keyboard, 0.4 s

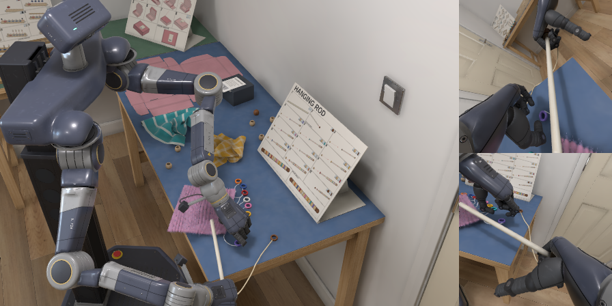R -53 1175 813, -7 91 41, 95 -6 31, 36, tips 60 -13 115, 21 42 62, 5 33 87, -10 37 59, -15 24 69. L -3 1143 993, 22 97 14, -57 1 82, 20, tips 17 -22 107, 17 -71 108, 6 -44 74, -10 -40 66, -21 -39 59. Base. Camera 1953, -1 63 78, 100 2 0

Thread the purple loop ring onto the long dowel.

R> x1 L> s1 x1
